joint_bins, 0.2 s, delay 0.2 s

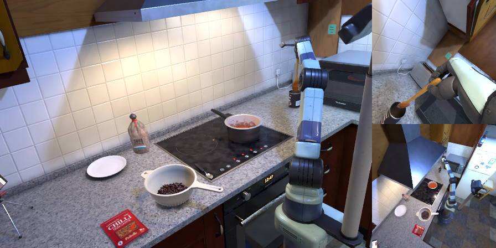R joints 59 37 14 40 -18 33 12, 514 -635 361, 34 -44 -83, 46 -69 55, 4, tips 16 37 124, 21 55 125, 5 57 124, -12 52 122, -28 54 109. Camera -501 869 755, 76 -49 -41, -58 -81 -11

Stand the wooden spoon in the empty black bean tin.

129 126 127 145 119 111 139 0 128 128 128 128 128 128 128 128 128 128 128 128 128 128 128
